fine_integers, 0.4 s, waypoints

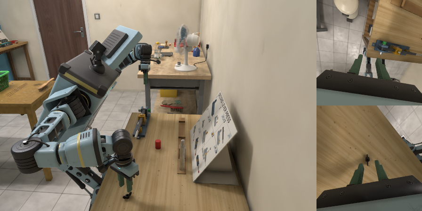R 375 -512 58, -1 1 -100, -82 57 2, 33. L 354 267 210, 0 -19 -98, 0 -98 19, 39. Base. Camera 569 -1184 732, -8 90 -43, 100 9 -1
37470,-51223,5839,14627,-27756,-262,3315,35391,26735,20967,29512,-54,15,3861,0,0,0

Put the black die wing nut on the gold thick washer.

37937,-51580,1355,14392,-27892,-36,3315,35411,26761,20950,29515,-55,10,3861,1,2,0
